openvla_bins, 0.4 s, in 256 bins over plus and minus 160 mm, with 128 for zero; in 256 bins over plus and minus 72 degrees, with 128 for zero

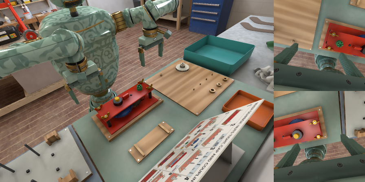R -187 9 570, 11 74 67, -77 49 -41, 110. L 75 -161 705, 12 74 66, -77 49 -41, 110. Base. Camera 585, -12 -74 -66

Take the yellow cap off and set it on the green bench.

132 151 149 128 128 128 255 132 151 149 128 128 128 255 128 128 128
